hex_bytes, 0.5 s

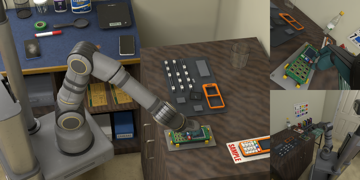R 179 1262 1040, -3 98 17, 99 1 13, 5, tips 13 27 105, 13 53 106, 5 36 61. Base. Camera 1305, -1 70 71, 100 1 0

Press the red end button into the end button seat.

7EB7758239647EE802EEB800800800800800800800800800800800800
